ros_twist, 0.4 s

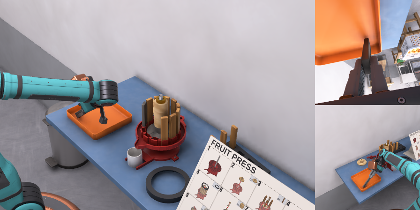R 377 159 98, -24 67 -71, -94 -33 0, 11. Camera 114 -1301 1165, 30 75 -59, 93 -37 0

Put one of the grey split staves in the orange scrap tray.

twist: {linear: {x: 0.022, y: -0.064, z: -0.099}, angular: {x: 0.01, y: 0.00, z: 0.00}}
gripper: {position: 0.000}
